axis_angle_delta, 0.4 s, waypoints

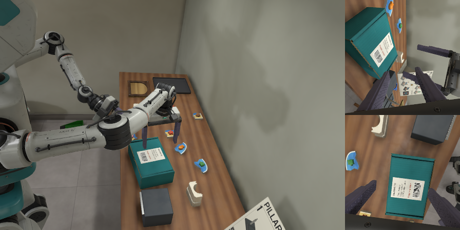R 603 -188 185, 3 -1 -100, -98 21 -3, 125. L 514 -85 196, 51 -77 -38, 49 -11 87, 62. Base. Camera 119 -887 955, 49 65 -59, 84 -52 13

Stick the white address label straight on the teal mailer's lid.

right position: 0.0 -0.4 0.6; rotation: -0.52 0.80 -0.30 0.2; gripper: 12.8
left position: 0.1 -0.1 -0.1; gripper: 12.8
base: 0.0 0.0 0.0
